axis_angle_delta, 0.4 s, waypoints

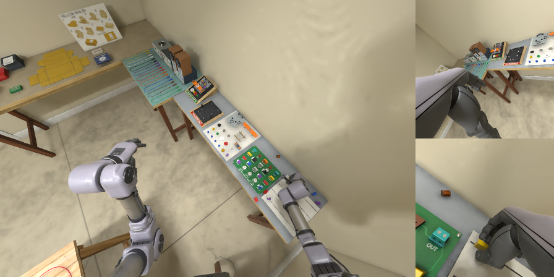R 310 -531 32, 1 0 -100, 50 -87 1, 20, tips 15 29 124, 22 64 125, 5 64 126, -11 40 66, -27 38 59. L 428 265 373, 7 6 -100, -99 15 -6, 96, tips 15 12 123, 26 -105 124, 5 -106 125, -16 -106 122, -40 -102 103. Base. Head -6 64. Camera 221 -6 930, 43 -4 -90, -10 -100 0

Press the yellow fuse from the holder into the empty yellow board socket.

right position: 0.0 -0.1 -0.1; gripper: 1.3; thumb: 0.0 0.4 0.0; index: -0.1 -0.5 0.0; middle: 0.0 -0.5 0.0; ring: 0.0 0.0 0.0; little: 0.0 0.0 0.0
left position: 0.0 0.0 0.0; thumb: 0.0 0.0 0.0; little: 0.0 0.0 0.0
base: 0.0 0.0 0.0
